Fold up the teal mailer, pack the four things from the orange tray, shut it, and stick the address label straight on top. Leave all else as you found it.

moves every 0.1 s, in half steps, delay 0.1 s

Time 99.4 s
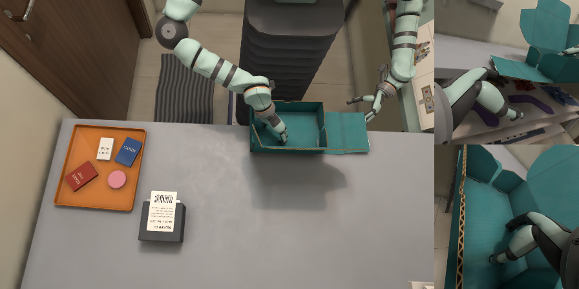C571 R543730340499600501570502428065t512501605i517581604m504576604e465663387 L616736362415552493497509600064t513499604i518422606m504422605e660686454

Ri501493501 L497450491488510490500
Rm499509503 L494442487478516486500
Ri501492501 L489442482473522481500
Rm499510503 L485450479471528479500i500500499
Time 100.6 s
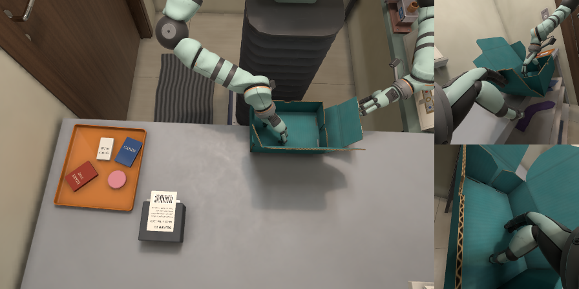C571 R544730340499600501570501428062t512501605i519575606m503576605e465663387 L608711354439579499559547566064t513499604i517423605m504422605e670681438

Ri500496500 L473480479478536484500
Rm499514502 L471482479480536484500
Ri499497500 L469482480480538484500i501498501
Ri499498500m499515502 L469484478482538485500
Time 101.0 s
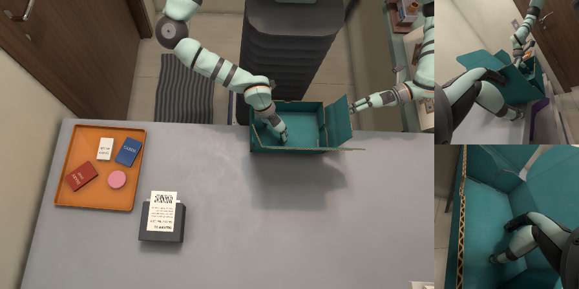C571 R544730340499600501570501428061t512501605i519574605m503576605e465663387 L602707351451587501582546534064t513499604i517422605m504422605e670679422

Ri499499500 L467486478482538485500
L463484481482538485500
Ri499500500m500515502 L454484486486532487500
L445484490492522490500i500499499
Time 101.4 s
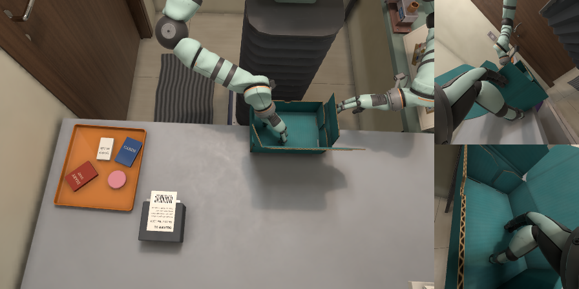C571 R543730340499600501570501429062t512501605i518574605m503577605e465663387 L595704348460592501591540506064t513499604i518422606m504422605e668676411

Ri499501500 L438496493497512493500
Ri499502500m500515501 L440516496
L448534497501500496500
Ri499503500m500515501 L460546497500500490500i500496499
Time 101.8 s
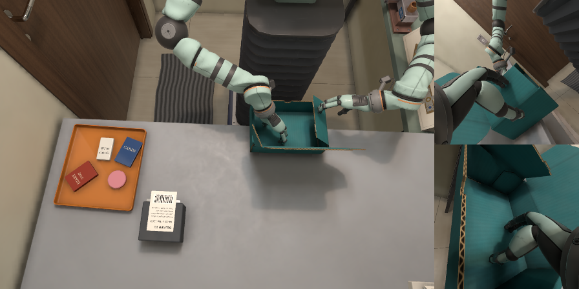C571 R543730340499600501570501429062t512501605i518575605m503578605e465663387 L581707348465594502594535498063t513499604i518423605m504423605e660678402

L472548495499500484500
Ri499503500 L487542494500498478500i500501500m500498500
L497530493500498476500
L501518494501500484500
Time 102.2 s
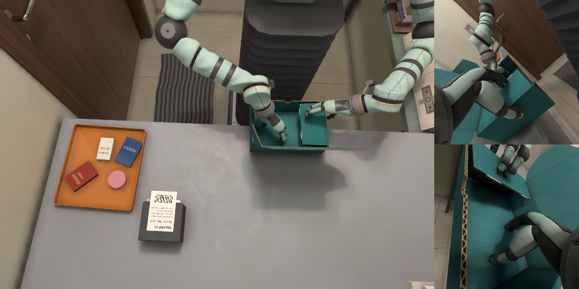C571 R543730340499600501570501429064t512501605i518576605m503579605e465663387 L578715348479598501598521498064t513499604i518422605m504422605e656679399

Ri499503500m500513502 L501510494501500492500
hold
hold
L495502493501500494500t500497500i500504500m500502500
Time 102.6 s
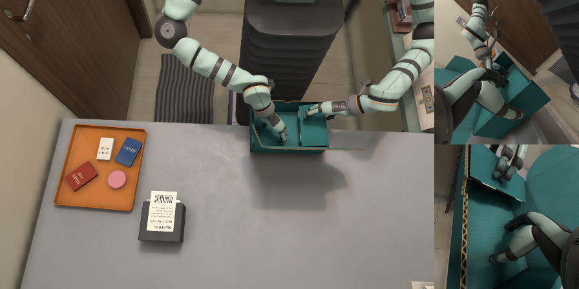C571 R543730340499600501570501429064t512501605i518576606m503579605e465663387 L578716348483598501598517498064t513499604i518422605m503422605e656678398

Ri499504500m500512502 L491502492500500490500t500494500i500507500m500505500
Ri499504499 L495502493500500488500
L501506494500500488500t500494500i500506500m500505500
Ri499504499 L505516493500500488500t499500500i500506500m500505500
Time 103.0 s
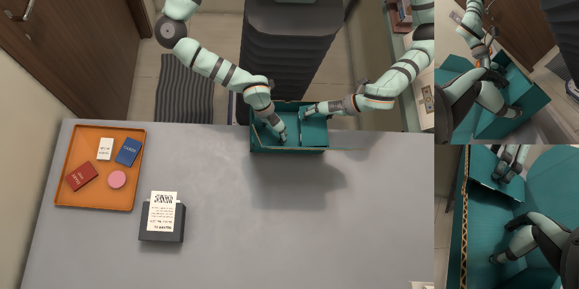C571 R543730340499600501570501429065t512501605i517579605m504578605e465663387 L577717348491600500600509498055t513494604i518428605m504426605e655677395

Ri501500500 L507522493500500488500i500506500
Ri501498500 L507522495t500501500i500506500m500505500
L507520495t500491500i499505500m500501500
L509518495
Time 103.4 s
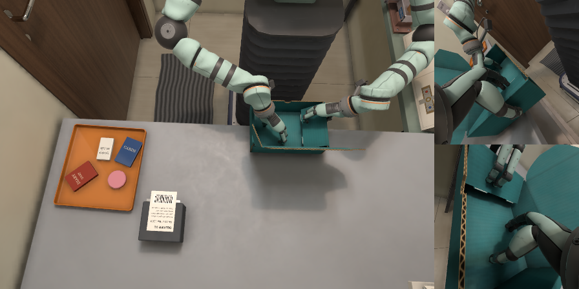C571 R543730340499600500570501428064t512501605i518578605m504578605e465663387 L578721348496600500600504498049t513493604i518433605m504430605e654678395

L509516493t500491500i500504500m500501500
Rm499512502 L507514493t500494500i500505500m500503500
L507512495t500495500i500505500m500504500
L507512495t500496499i500505500m500504500
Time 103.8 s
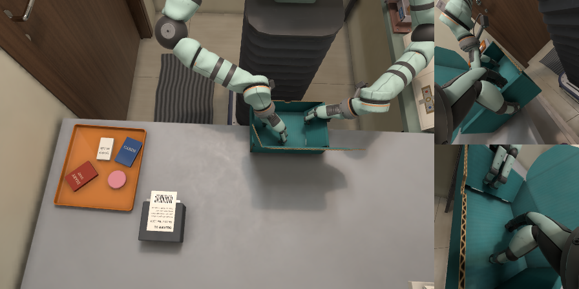C571 R543730340499600500570501428064t512501605i518578605m504578605e465663387 L580724348496600500600504498038t513484604i518436605m504431605e654678396

L507510493t500496499i500505500m500504500
L507506493t500496500i500505500
L509504495t500497500i500505500m500503500
Ri500499501m498512503 L509506495t500496500i500506499m500503500
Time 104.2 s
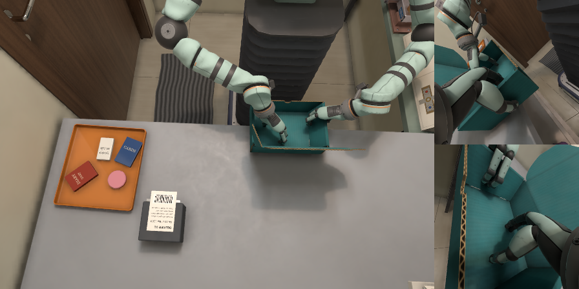C571 R543730340499600500570501428064t512501605i518578605m504578605e465663387 L581725348496600500600504498029t513479604i518439605m504436605e655678397

L507506493t500495499i500507499m500504500
L509506493t500494499i500507499m500504500
L509504495t501494498i500508498m500504499
Lt501494499i499510498m500504499
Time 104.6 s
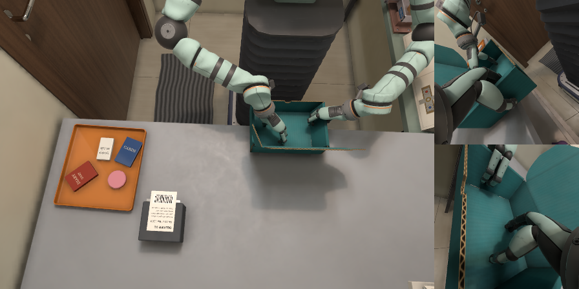C571 R543730340499600500570501429064t512501605i518578606m504578605e465663387 L582725348496600500600504498022t513474603i518440605m504439605e656678397

Ri500499500 Lt501494499i499511498
R503500494500500500500 L503500494i499512498m500505499
Lt501493498i500513497
Rm499503500 Lt501488496i500513497m500506499
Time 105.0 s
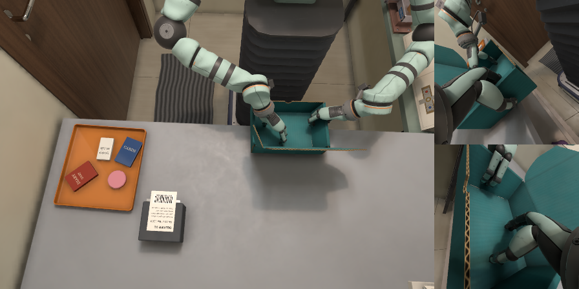C571 R544729339500600498570499429068t512501605i518577606m502587607e464664388 L582725347496600500600504498021t513475604i518442605m504441605e656678397

Rm501495499 Lt501486495
Rm501493499 Lt501485495i499513497
Rm501492499 Lt501484494i499514496
Rm501490499 L500502502500500500500
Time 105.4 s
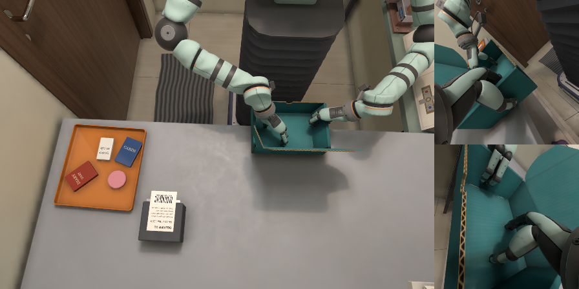C571 R544730339500600499570500429067t512501605i518577606m503585606e465664388 L582725347496600500600504498020t513475604i518443606m503442605e656678397

Rm500491499 Lt501482494i499515495m500506498
R497488508504500503500m500491500 L501502504499500506500
R494472511506500503500 L505504509500500512500t501480493i499516495m500506498
R497442508m500499500 L507506509499500516500t502479492i500516495m500506498
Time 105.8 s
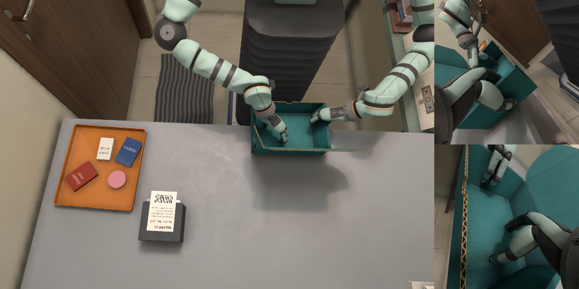C571 R543727340498600502570502429062t512501605i517577606m503575605e464662387 L583726348491600500600509498019t512474603i517443605m503442605e657679399

R499416504m500502500 L505504505499500518500t503478492i500517495m500507498
R514412500502492502500m500503500 L504504503500500512500t503478491i500518494
R531422495503480505500 L502502502t503478491i499519493m501509497
R550448492505464507500
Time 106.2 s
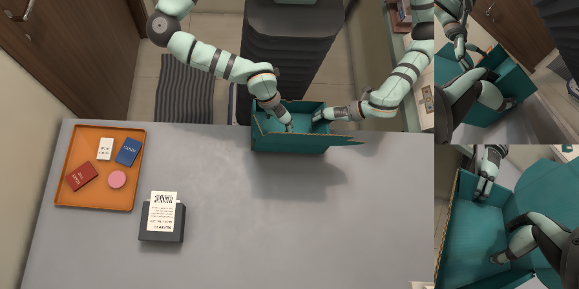C571 R546710340496600503575505434063t512501605i517577606m503577605e463651381 L583726348483599500599517498017t512472603i518443605m503442605e657680402

R566478491505452507500 Lt503478491i499520493m501509497
R575492491505446507500 Lt504477490i499520493
R576494493507446509500
R572494492505450509500 L495500503501500494500t504477489i499519492m500507497
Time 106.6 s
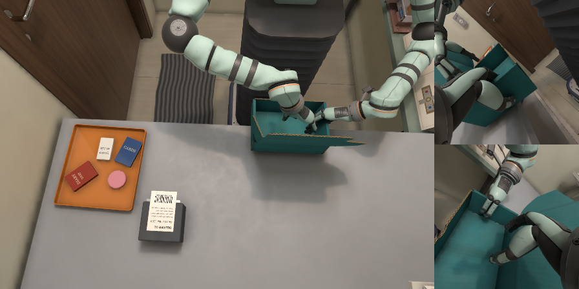C571 R562707338488599504594513468063t512501605i517577606m503577605e479645371 L584726348483599500599517498011t512470602i517447605m504445604e657680402

R564496493503452507500 L493500503501500482500t504474488i500521492m500509497
R545496498503464505500 L493500503499500482500
R524496500502480502500 Lt504473486i498521491m500508497
R510496502500492500500 Lt504474486i494518492m500509497
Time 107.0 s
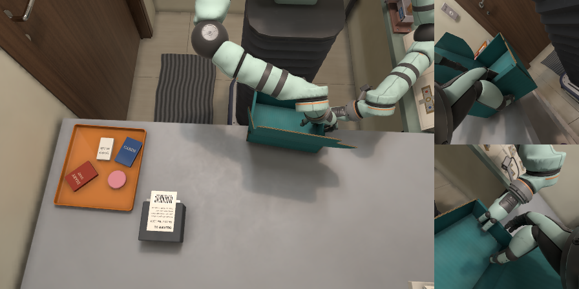C571 R572707336483598503598517495063t512501605i517577606m503577605e494645367 L583726348493600500600507499004t512466602i521453604m504447604e657679400

Lt506473485i495518491m500512496
Lt509472484i500520490
hold
hold
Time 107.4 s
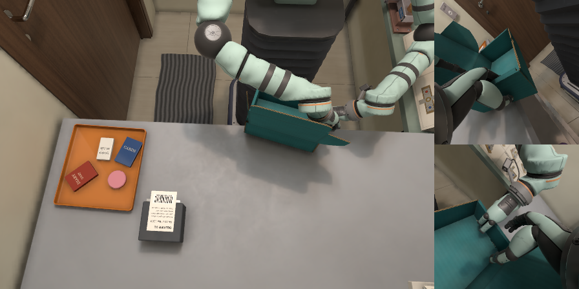C571 R573706336483599503598517495063t512501605i517577606m503577605e494645367 L583726348493600500600507498003t510466602i518453604m504448604e657679400

Lt509471483i498520490m500512495
R497498504
R495498505
hold
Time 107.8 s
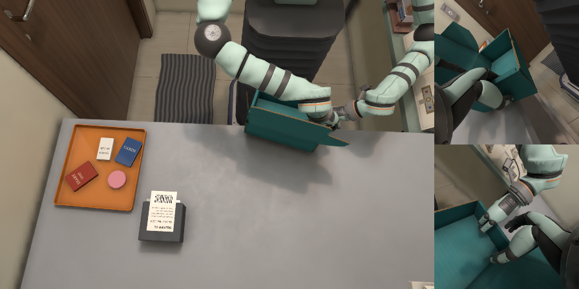C571 R572706337483599503598517495063t512501605i517577606m503577605e494645367 L583726348493600500600507498003t510466602i518453604m505448604e657679400

hold
Lt510471482
hold
hold
R496498499 L496500501500494500500
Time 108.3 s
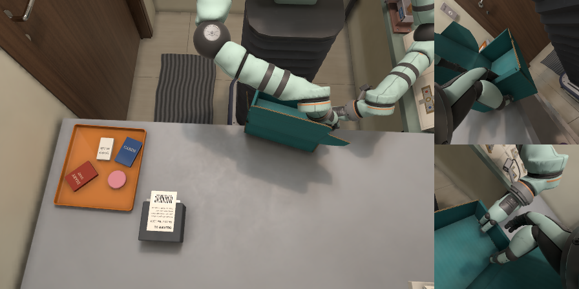C571 R572706337483599503598517495063t512501605i517577606m503577605e494645368 L583726348493600500600507498003t510466602i518453604m505448605e657679400

R494498497 L496500497500490500500
R495498495500502500500 L495500495500488500500
R495498493 L495500495500486500500
R495498493500502500500 L497500495500486500500t511471482i498520489m499513494
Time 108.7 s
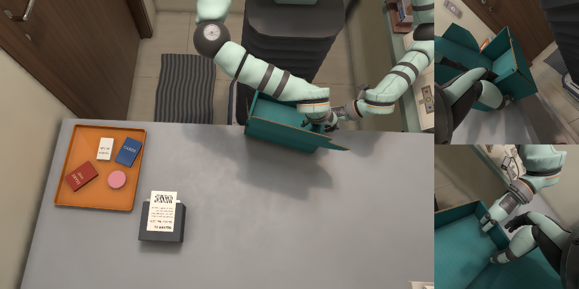C571 R572707336483599503598517494063t512501605i517577606m503577605e494645368 L583726347492600499600508506003t510466602i518453604m505447605e657679401

R495498493 L497500493500486500500
R495498493 L495500493500486498500
R495498495500502500500 L495500495500486498500
R495498495 L497500495500486500500m501510495
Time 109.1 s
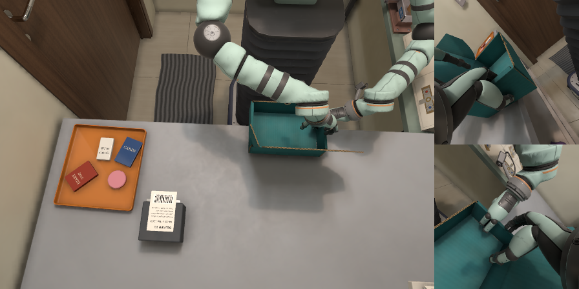C571 R571707334483598503598517493063t512501605i517577606m503577605e494645368 L582726346493600499598507516003t513467602i518452605m503449604e657680401

R495498495 L497502495498488500500
R495498495498502500500 L497502495498488500500
R495498493 L497500495500486500500
L497500495500490500500
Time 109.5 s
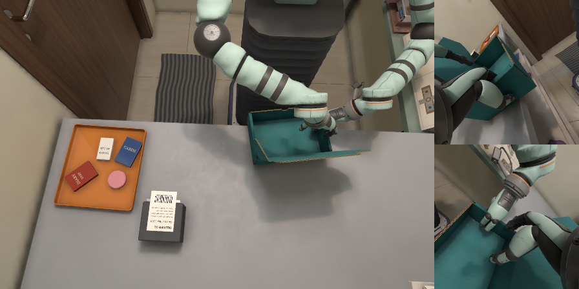C571 R570707332483599503598517492063t512501605i517577606m503577605e494645368 L582726344493600498597507525003t513467602i518452605m504449604e656681403

hold
hold
hold
R507496497500482498500
